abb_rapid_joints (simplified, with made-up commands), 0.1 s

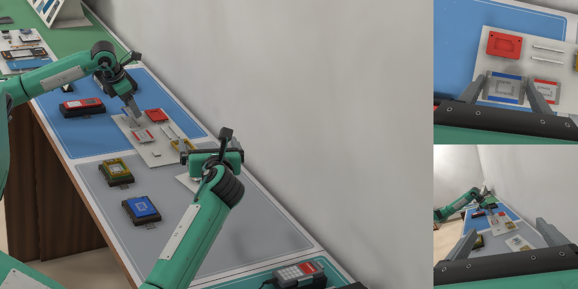R joints 64 19 -51 92 -64 48 -48, 604 114 262, -7 100 -7, 100 7 5, 110. L joints -28 60 51 110 -118 89 17, 420 682 62, 42 17 -89, 38 -93 0, 77. Torso joints 527. Base. Camera 453 -1234 1021, 11 87 -49, 99 -8 8
T_ROB_R: MoveAbsJ [64.2,18.7,-50.6,91.5,-63.5,47.9,-48.3], v10, fine, tool0;
T_ROB_R: g_MoveTo 110.0;
T_ROB_L: MoveAbsJ [-28.3,60.5,50.6,110.4,-117.9,89.4,17.0], v10, fine, tool0;
T_ROB_L: g_MoveTo 77.3;
Set_torso [527.2];
Set_base [0.0,0.0,0.0];

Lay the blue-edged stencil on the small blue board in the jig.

T_ROB_L: MoveAbsJ [-27.2,62.1,48.6,116.0,-117.7,91.7,23.9], v300, fine, tool0;
T_ROB_L: g_MoveTo 74.6;
Set_base [-0.1,-0.1,0.0];
